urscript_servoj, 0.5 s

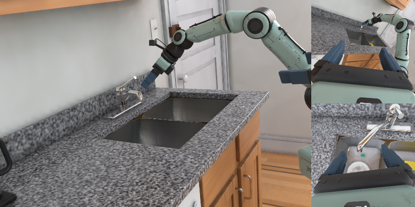R joints 5 20 -47 73 33 34 142, 453 -607 371, 62 -34 -71, -48 -88 0, 94. L joints -13 -25 -15 128 61 64 86, 257 92 512, 33 -93 -16, -91 -36 22, 94. Torso joints 321. Camera 759 786 702, -22 -93 -29, -96 26 -11
servoj([0.0838, 0.3497, -0.8241, 1.2705, 0.5697, 0.5955, 2.4821]) # right
rq_move(0) # right
servoj([-0.2186, -0.4382, -0.2669, 2.2354, 1.0647, 1.1151, 1.5060]) # left
rq_move(0) # left
set_torso([0.321])

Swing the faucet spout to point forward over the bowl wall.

servoj([0.2424, 0.5339, -0.7394, 1.0906, 0.6936, 0.6108, 2.4501]) # right
rq_move(76) # right
servoj([-0.2185, -0.4390, -0.2668, 2.2358, 1.0645, 1.1152, 1.5062]) # left
